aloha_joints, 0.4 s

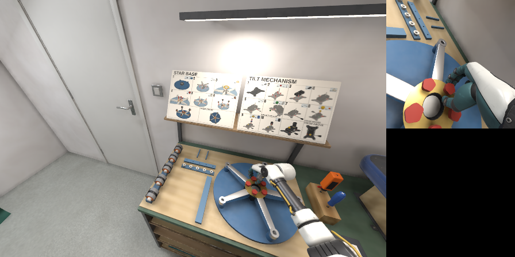R joints 7 39 81 46 -54 -12, 466 -480 109, 0 1 -100, 100 8 0, 30, tips 15 25 124, 24 69 126, 7 69 126, -10 41 65, -22 39 58. Torso joints 437. Base. Head -13 35. Camera 77 -25 817, 80 -18 -58, -22 -98 0
[0.116, 0.687, 1.419, 0.811, -0.936, -0.215, 0.31, 0.015, 0.025, 0.124, 0.024, 0.069, 0.126, 0.007, 0.069, 0.126, -0.010, 0.041, 0.065, -0.022, 0.039, 0.058, 0.437, 0.000, 0.000, 0.000, -0.222, 0.614]

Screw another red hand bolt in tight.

[0.386, 0.708, 1.067, 1.224, -1.250, -1.128, 0.00, 0.017, 0.049, 0.116, 0.022, 0.054, 0.122, 0.006, 0.057, 0.121, -0.010, 0.041, 0.064, -0.021, 0.039, 0.058, 0.437, 0.000, 0.000, 0.000, -0.222, 0.614]
